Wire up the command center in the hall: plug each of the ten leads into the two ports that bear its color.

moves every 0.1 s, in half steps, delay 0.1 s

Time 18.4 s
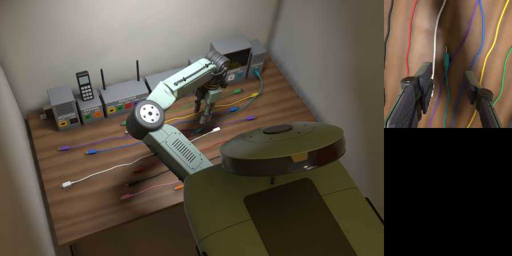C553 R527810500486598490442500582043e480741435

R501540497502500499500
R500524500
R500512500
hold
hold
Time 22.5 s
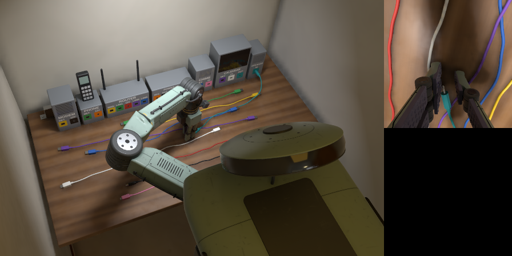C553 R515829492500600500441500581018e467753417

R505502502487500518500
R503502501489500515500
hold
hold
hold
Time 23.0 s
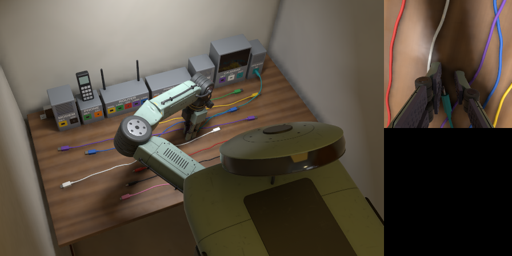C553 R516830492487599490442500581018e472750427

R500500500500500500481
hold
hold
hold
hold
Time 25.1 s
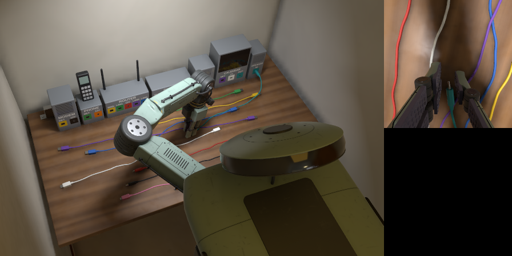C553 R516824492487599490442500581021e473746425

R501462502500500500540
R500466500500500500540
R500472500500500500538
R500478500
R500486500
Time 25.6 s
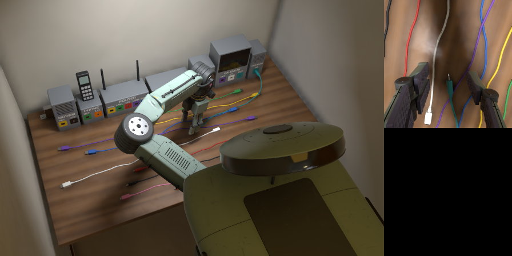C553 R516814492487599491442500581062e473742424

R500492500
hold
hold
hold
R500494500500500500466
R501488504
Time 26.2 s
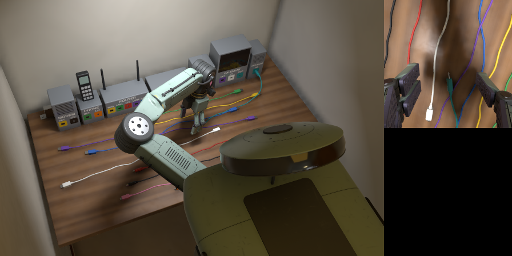C553 R516813492487599490442500581078e474741424

R502488516500496500500
R503492531500494500500
R507492547498490501500
R509490558499486503500e529498549
R508490548501488502500e525496538
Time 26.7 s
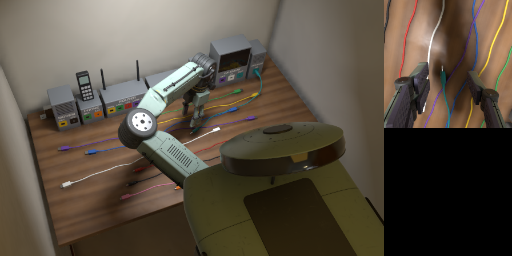C553 R517810500488599489436501577045e478741432

R503492531e515498522
R501496515502496499500
hold
hold
hold
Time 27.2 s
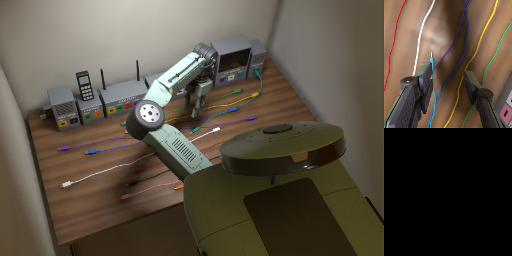C553 R518808506488599489432500574044e480741435

B498497502
B492490508
R502498499 B485482515
B482477519
B484480516
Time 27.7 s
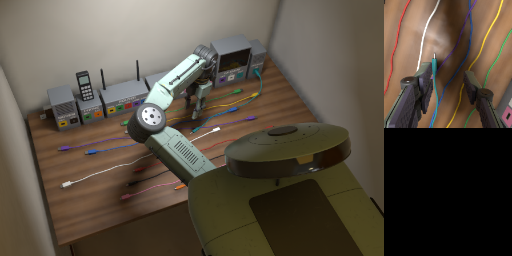C553 R519808503488599489430500572044e485741429

B491489509
hold
hold
hold
hold
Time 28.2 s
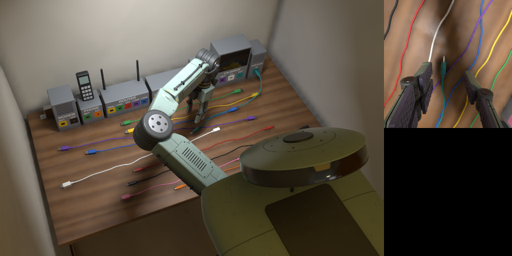C553 R520808500488599488429500570044e486741426

hold
hold
R505510502500502500500
R512522504500504500500
R521536505500506500500
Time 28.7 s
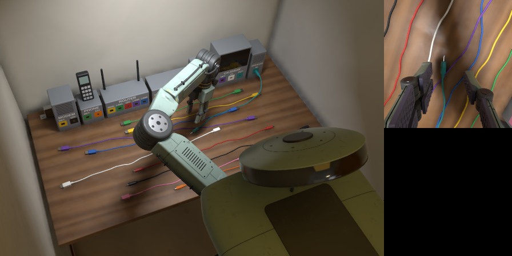C553 R521810500488599488430500571044e487742427

R524546506500506500500
R521540505500504500500
R514524503500504500500
R507510502
hold
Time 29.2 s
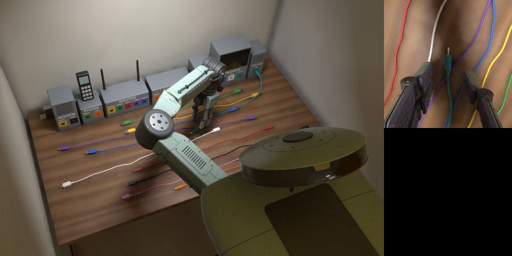C553 R526819501488599489433500574044e487747431

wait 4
R498502501
hold
hold
hold
R492506490500500500475
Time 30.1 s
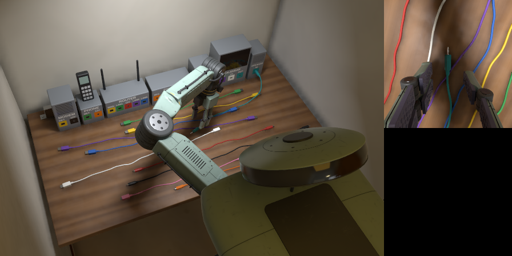C553 R526819501488599489433500574044e487747431

R480516482e488496479
R471526475e481502473
R470530473500502500500
R480532480
R490530491
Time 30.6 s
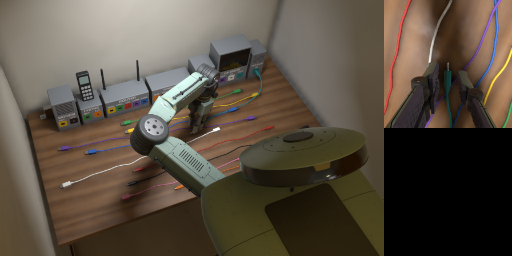C553 R520825496488599489433500574019e482749425

R497522497
R502514499
R509506507
R516502515
R520500518
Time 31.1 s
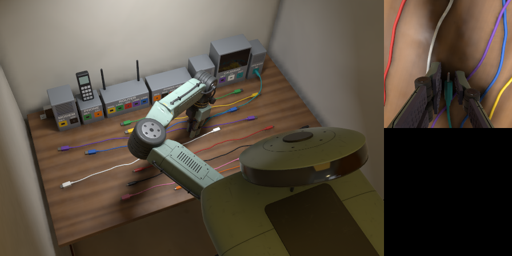C553 R520829496488599489433500574019e483751427

R520500520
R522500519
R519502516e513498518
R512502510
R507500506
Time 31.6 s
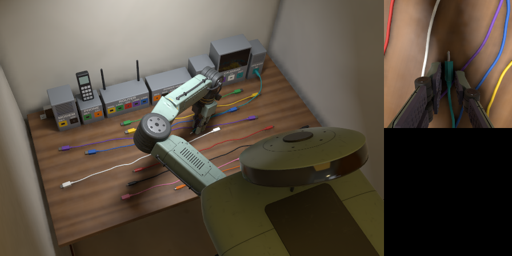C553 R526830501488599489433500574019e486751433

hold
hold
R500500500500500500481
hold
hold
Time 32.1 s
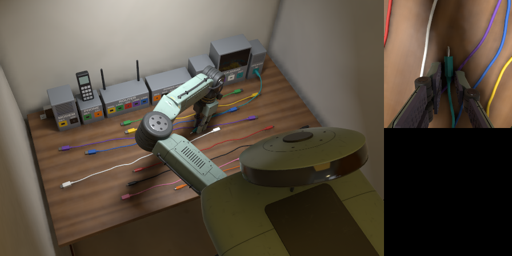C553 R526829501488599489433500574015e487752433

hold
hold
hold
hold
hold
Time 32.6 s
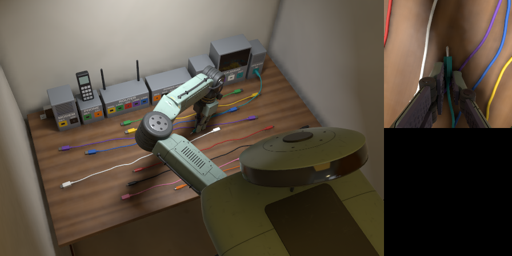C553 R526830501488599489433500574010e487752433

R500492500
R501482502500502500500
R507468506500506500500
R513456512500514500500
R525450527500528500500
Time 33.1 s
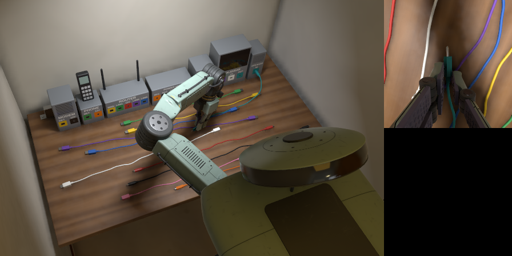C553 R527824502487599489436500577010e488749433

R537452540500540500500e531484531
R546462547500548500500e538486539
R550470552501554502500
R550482552501554502500
R549492550502554499500
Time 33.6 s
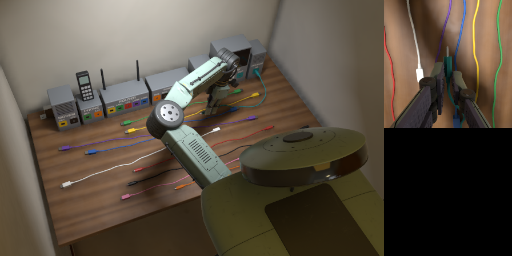C553 R538814514484599495473500596010e498747444

R551498549502554499500
R551500549500554500500e539508534
R550500552500554500500e540506532
R549500550502554499500e541510534
R551500549502554499500e540514532
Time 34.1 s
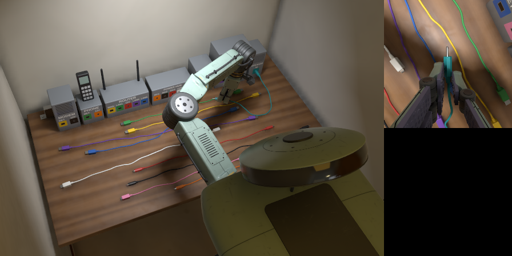C553 R552813528484599504525500597010e509751454

R549500550502554499500e539514528
R549500550502554499500e540514527
R549500550500556500500e545514528
R549502550500554500500
R544508548503548501500
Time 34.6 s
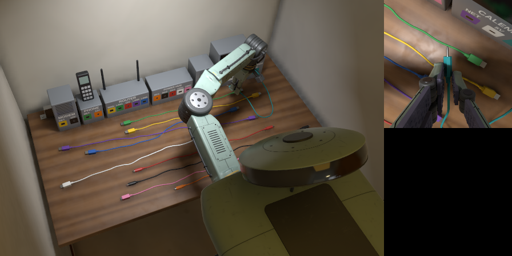C553 R566813542488599511570500571010e522755463

R533516543503540501500
R527522537502534499500
R520524531502528499500
R514522525500520500500
R509516518500512500500
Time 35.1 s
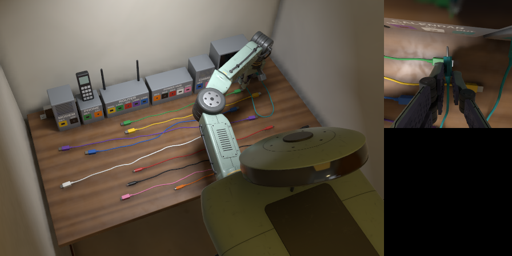C553 R574818552493599515590500544010e531761467

R506510510502508499500
hold
hold
R500500500
hold
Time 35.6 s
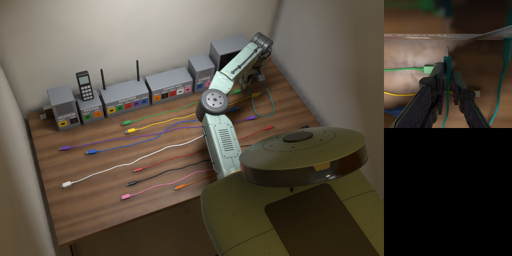C553 R575820555494599516592500539010e532762468

hold
R500500506503502503500
R500502511506506504500
R499502513
R496500512
R495500515
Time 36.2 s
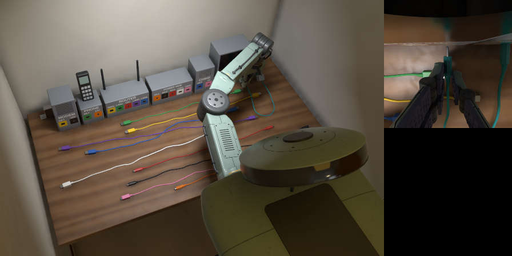C553 R575820557492598518593500537010e532762468

R492500518e517496504
R491500521
R490500523
R491500521
R494500517
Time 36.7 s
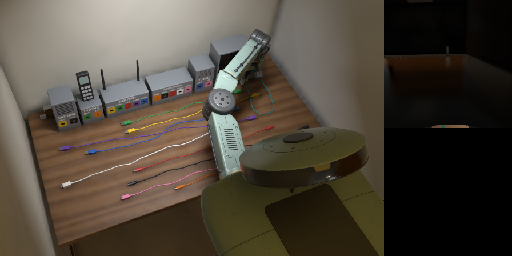C553 R573820560493598516593501537010e538763470

hold
R493502515
R495502510
R498502505
R499502503
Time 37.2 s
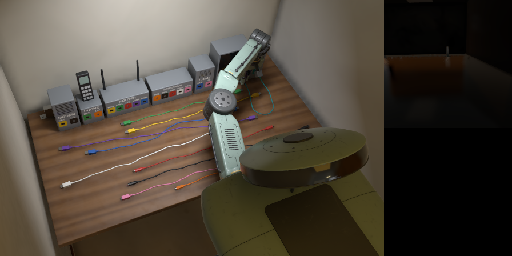C553 R573820560493598517593501537010e537763469

R500502500
hold
hold
R498500501500500500510
R500500500500500500509
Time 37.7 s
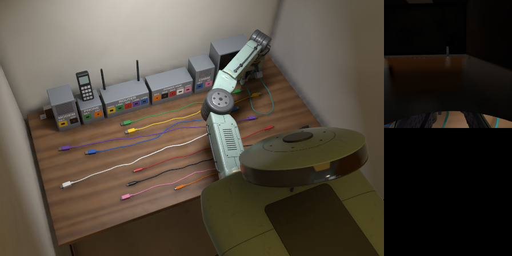C553 R573820560492598518593500537011e536763469

hold
R500500500
hold
R499494498
R502484495500502500500
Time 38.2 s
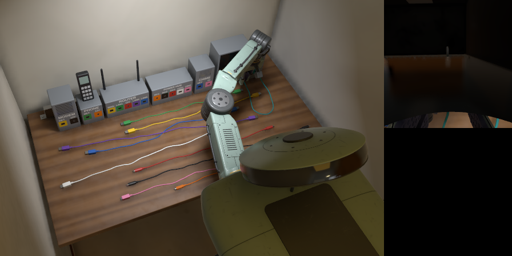C553 R573820560492598518593500537019e536762469

R501470487500508500500
R498462479500516500500
R492460469497530499500
R486470463493542498525e454480479
R482482460493550498500
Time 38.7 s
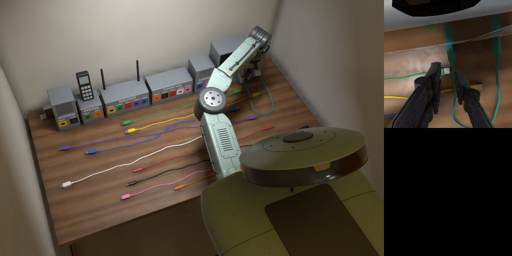C553 R572811553497598518599500516021e527757465

R482490458494556500500
R480496458492558501500
R481498460492556501500e464502484
R481500460492556501500e465500481
R479500461493556503500e467502481
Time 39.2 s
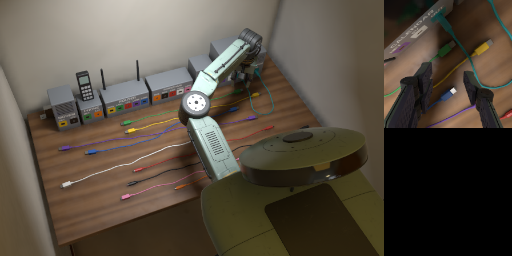C553 R567809542504599511593501463044e515757460

R481500460493556503500e469504482
R481500460494556502500e473502487
R481506460495556504500
R481516460495554504500
R485532467495546504500
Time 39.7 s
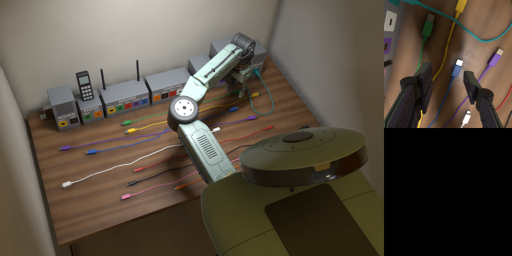C553 R561811531505600504561501421044e506759455

R489544472495538504500
R492540479497526503500
R496526489498516501500e492506495
R498512494
R499504498
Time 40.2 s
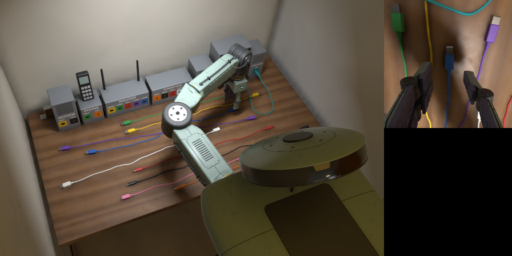C553 R559819526503600501542500409044e503763454

hold
hold
R500510500501500502477
R501524497
R501534497
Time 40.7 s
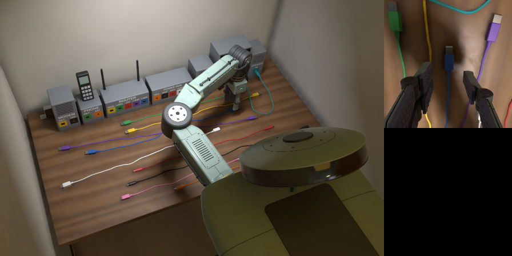C553 R560822526502600501542500409038e503764454

R500538500
R500534500
R500528500
R500518500
R500512500
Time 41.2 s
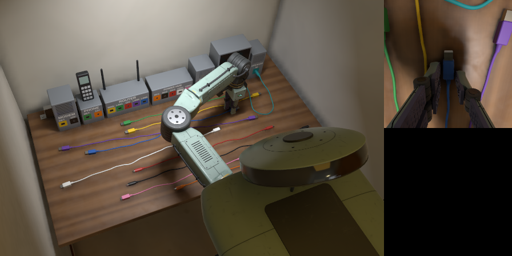C553 R559830526503600501542500409021e502769454

hold
hold
R500502500500498500478
hold
hold
hold
